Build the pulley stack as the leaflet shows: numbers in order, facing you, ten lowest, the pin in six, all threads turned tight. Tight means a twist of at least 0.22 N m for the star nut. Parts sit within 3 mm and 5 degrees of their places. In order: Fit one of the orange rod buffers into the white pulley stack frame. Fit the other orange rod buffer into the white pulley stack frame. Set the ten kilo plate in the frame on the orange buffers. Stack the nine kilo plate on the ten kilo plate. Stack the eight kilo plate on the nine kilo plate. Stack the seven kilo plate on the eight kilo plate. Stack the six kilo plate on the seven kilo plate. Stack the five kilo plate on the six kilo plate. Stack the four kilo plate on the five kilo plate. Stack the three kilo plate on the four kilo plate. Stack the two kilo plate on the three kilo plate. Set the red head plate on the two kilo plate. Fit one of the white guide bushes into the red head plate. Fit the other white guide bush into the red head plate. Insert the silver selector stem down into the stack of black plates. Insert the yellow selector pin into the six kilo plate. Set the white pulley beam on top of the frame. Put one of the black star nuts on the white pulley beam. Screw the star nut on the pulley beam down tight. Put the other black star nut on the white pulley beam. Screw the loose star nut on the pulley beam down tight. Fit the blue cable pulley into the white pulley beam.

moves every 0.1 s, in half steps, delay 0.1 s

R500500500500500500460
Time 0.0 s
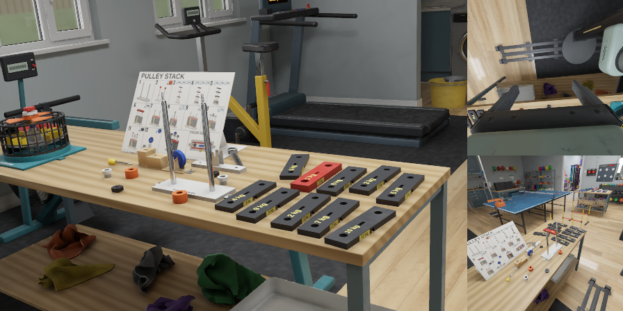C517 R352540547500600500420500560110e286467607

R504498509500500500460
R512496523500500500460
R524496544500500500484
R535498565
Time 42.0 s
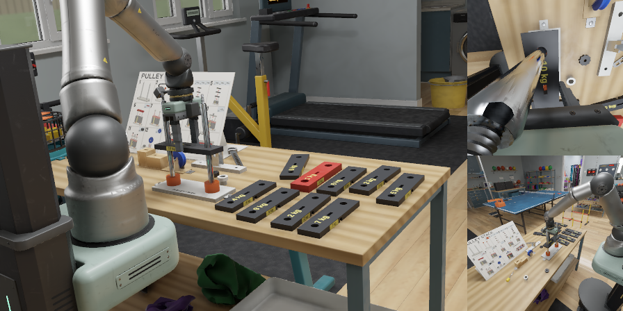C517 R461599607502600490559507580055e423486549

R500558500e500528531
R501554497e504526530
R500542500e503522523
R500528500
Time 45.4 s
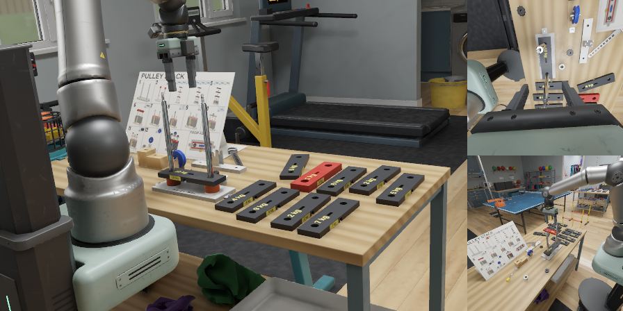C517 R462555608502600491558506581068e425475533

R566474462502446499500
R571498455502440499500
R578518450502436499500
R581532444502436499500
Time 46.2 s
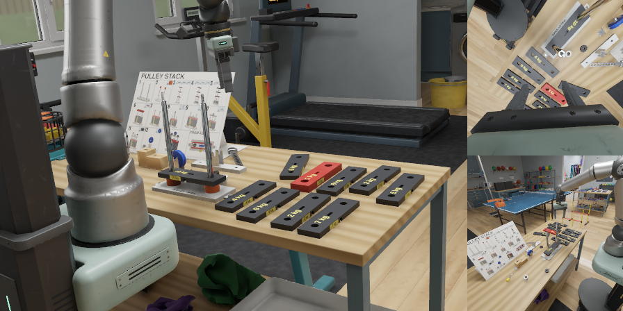C517 R493558587507600499477502597068e437470520

R554588444503446501500
R546596448503448501500
R538604454502452499500
R529608461500458500500
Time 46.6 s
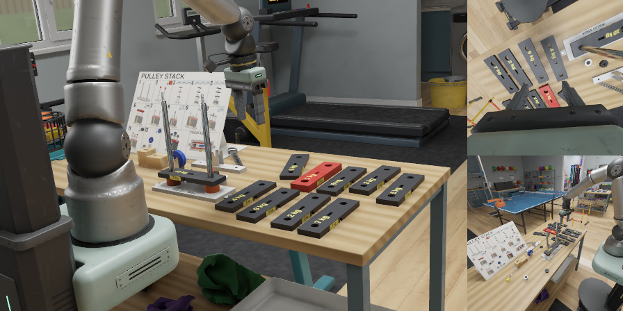C517 R507581573506600504436500577068e447472525

R521610471500468500500
R516606479500478500500
R509592487500488500500
R504572494500494500500
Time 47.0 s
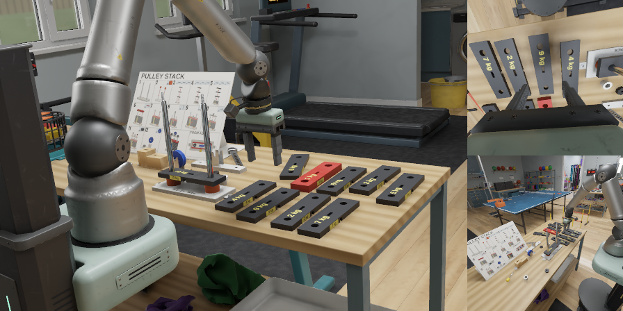C517 R511604567504600505421500562068e458479534

R501548497
R500530500e513514516
R500514500e503508510
Re499502503
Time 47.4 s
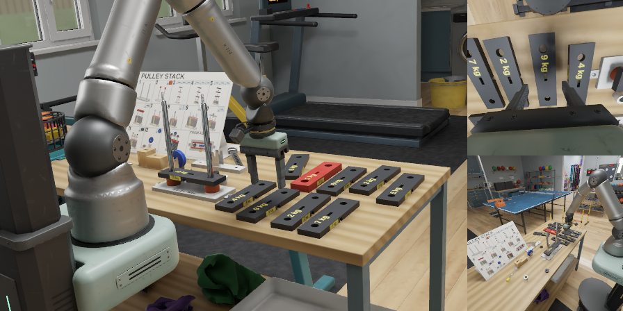C517 R512614567504600505420500560068e462483538

hold
hold
hold
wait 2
R499516498
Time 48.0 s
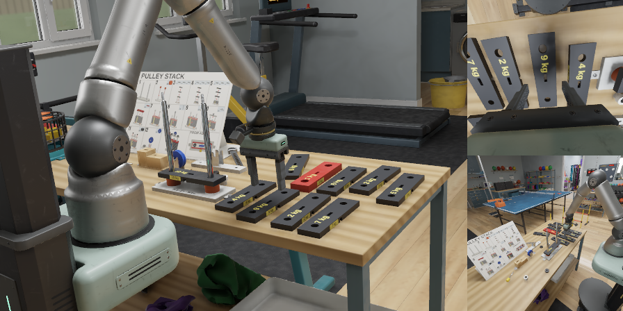C517 R512614567504600505420500560068e462483538

R499534498
R498546501
R498548501502500499500
R500538500
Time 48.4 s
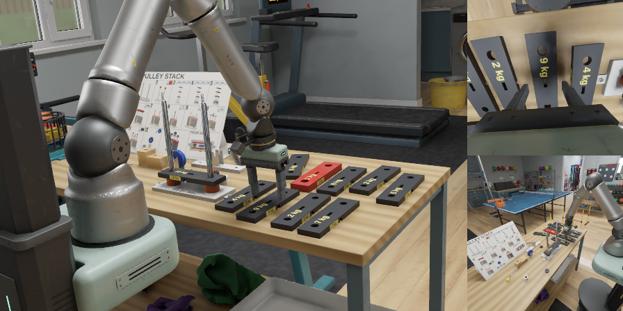C517 R511623567504600506420500560068e467487542

R500526500
hold
R500504500
hold
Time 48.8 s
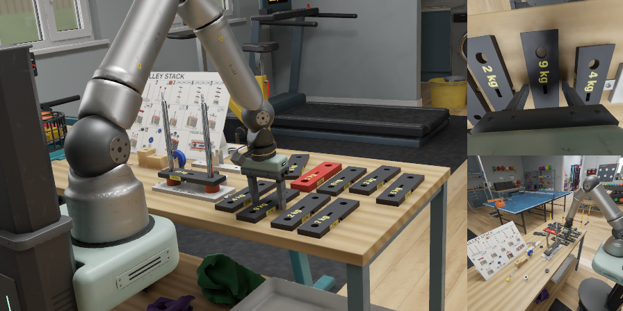C517 R511627567504600506420500560068e469489543

hold
R500498500500500500460
R500498500500500500460
R500500500500500500460
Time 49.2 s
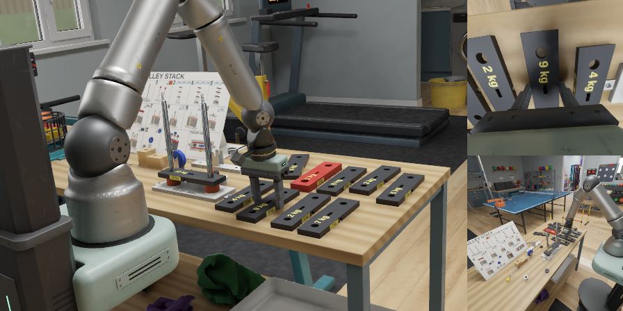C517 R511627567504600506420500560055e469489543

R500500500500500500490
R500498500500500500490
R500482500500500500490
R500466500
R503458501
R500456500
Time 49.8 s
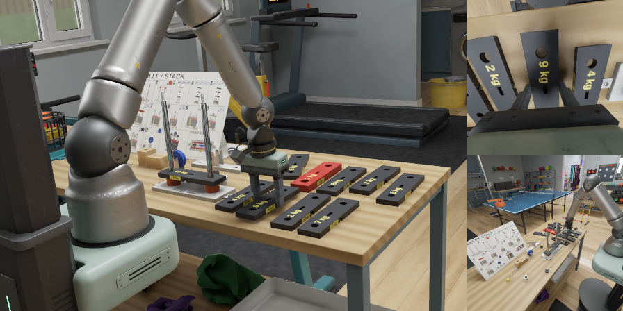C517 R511624567504600506420500560055e467487542

R500468500
hold
hold
hold
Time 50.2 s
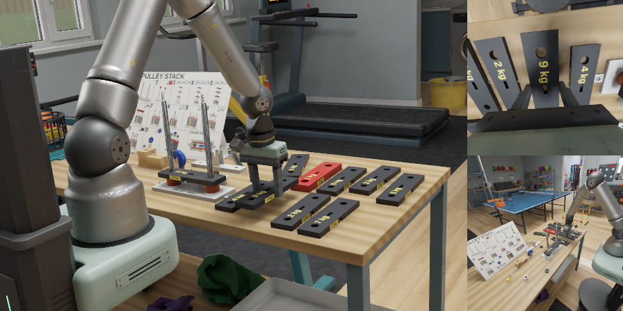C517 R511619567504600506420500560055e464485540

hold
R500476500
R500456500
R498432501500502500500
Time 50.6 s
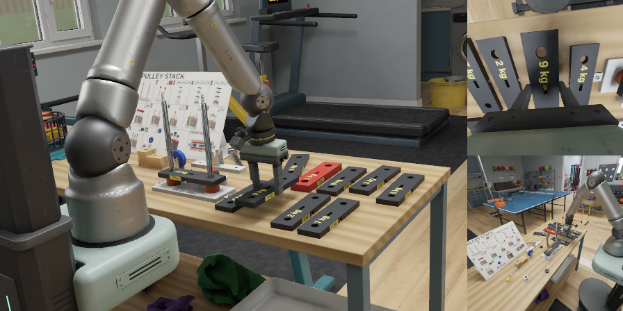C517 R511614567504600506420500560055e462483538

R496412504500504500500
R492396506500508500500e444462459
R489392510500514500500
R483390515501518497500
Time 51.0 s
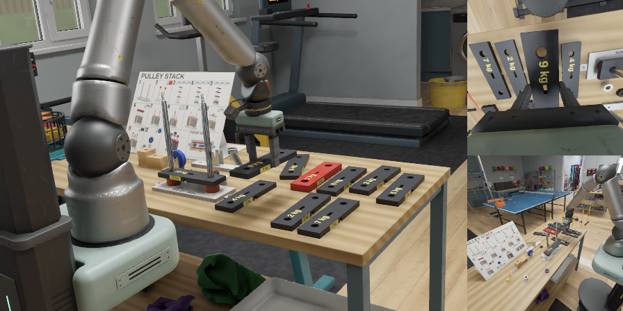C517 R510597568504600505423500564055e454477532

R479390517501524497500
R473392522500530500500
R469396527500536500500
R461400533499540498500
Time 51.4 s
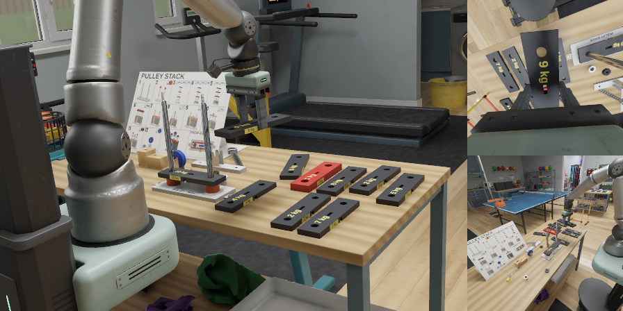C517 R505574572506600504438501578055e444470520

R454404539499542498500
R448412544499544498500
R441420547499548498500
R435432553497550499500
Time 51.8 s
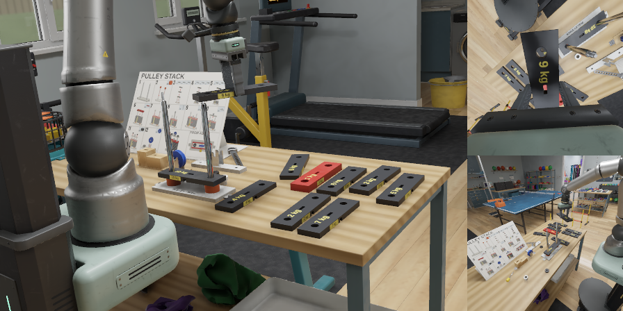C517 R495555580508600500468503595055e439467512

R430444557498550501500
R430460557498552501500
R431472555499554498500
R434486551497552499500
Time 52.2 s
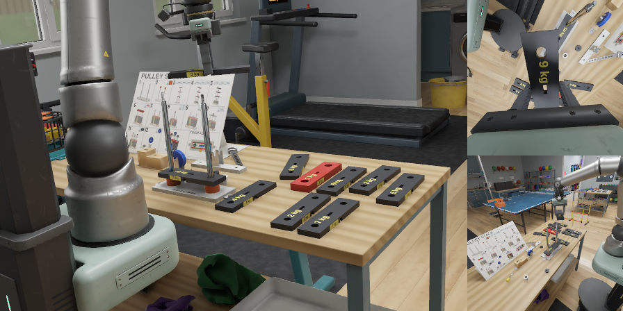C517 R478545594507600494513505599055e434469517

R437498547498552501500e471516544
R444512544500552500500
R449522541500548500500
R462534530498536501500
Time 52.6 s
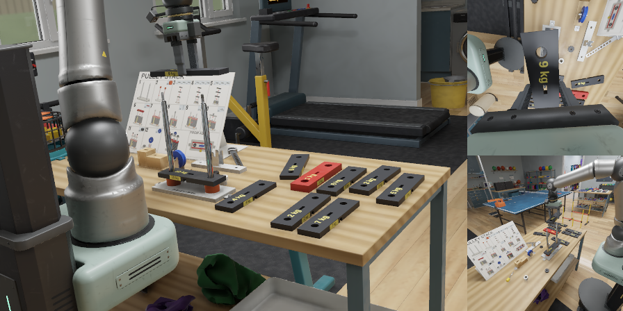C517 R466547603504600491546506589055e429471525

R471540523498524501500
R483534511500512500500
R495520503
hold
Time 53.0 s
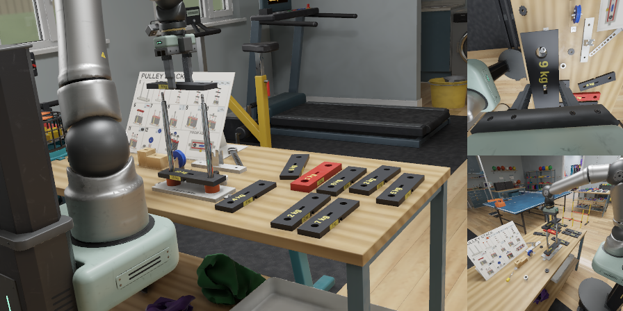C517 R461556607503599490559506580055e426475531

R500496500
R500494500
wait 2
R500498500
R500502500
